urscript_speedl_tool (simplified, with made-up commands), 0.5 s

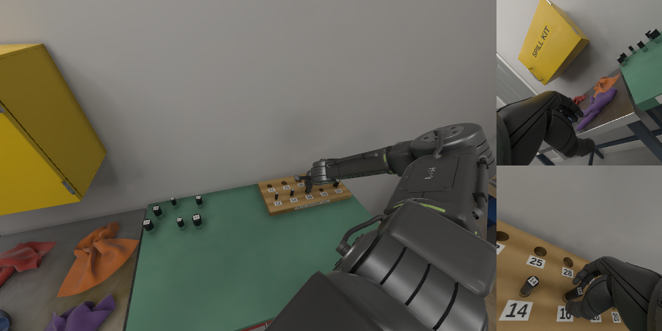R 251 583 549, 0 100 1, 21 -1 98, 27, tips 12 19 105, 20 59 106, 5 59 106, -9 34 56, -18 32 50. L -336 563 -89, -32 87 38, 56 50 -67, 39, tips 13 -14 105, 18 -66 105, 3 -65 105, -11 -65 102, -23 -67 92. Base. Head -40 40. Camera 1463, 0 64 77, 100 0 0

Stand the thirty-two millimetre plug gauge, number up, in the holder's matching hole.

right: speedl(in_tool([0.033, -0.020, -0.077, 0.00, 0.00, -0.07]), a=5)
right: rq_move(111)
right: set_thumb([0.000, -0.020, 0.000])
right: set_index([0.000, 0.023, 0.000])
right: set_middle([0.000, 0.022, 0.000])
right: set_ring([0.000, 0.000, 0.000])
right: set_little([0.000, 0.000, 0.000])
left: speedl(in_tool([0.000, 0.000, 0.000, 0.00, 0.00, 0.00]), a=5)
left: rq_move(131)
left: set_thumb([0.000, 0.000, 0.000])
left: set_index([0.000, 0.000, 0.000])
left: set_middle([0.000, 0.000, 0.000])
left: set_ring([0.000, 0.000, 0.000])
left: set_little([0.000, 0.000, 0.000])
set_base([0.000, 0.000, 0.000])
set_head([0.00, 0.00])
